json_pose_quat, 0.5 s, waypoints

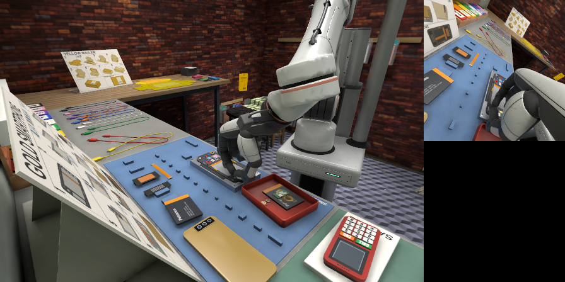R 577 -78 26, -1 -5 -100, -39 -92 5, 0, tips 25 53 155, 26 78 157, 9 63 92, -14 60 81, -31 58 74. Base. Camera 1014 154 344, -75 -52 -41, -57 82 -1
{"arm": {"position": [0.577, -0.078, 0.026], "rotation": [0.024, 0.979, -0.201, -0.001], "gripper": 0.000, "thumb": [0.025, 0.053, 0.155], "index": [0.026, 0.078, 0.157], "middle": [0.009, 0.063, 0.092], "ring": [-0.014, 0.060, 0.081], "little": [-0.031, 0.058, 0.074]}, "base": [0.000, 0.000, 0.000]}

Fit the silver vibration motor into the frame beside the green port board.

{"arm": {"position": [0.577, -0.078, 0.020], "rotation": [0.026, 0.977, -0.202, 0.066], "thumb": [0.025, 0.058, 0.153], "index": [0.027, 0.074, 0.155], "ring": [-0.015, 0.060, 0.081], "little": [-0.030, 0.058, 0.074]}}
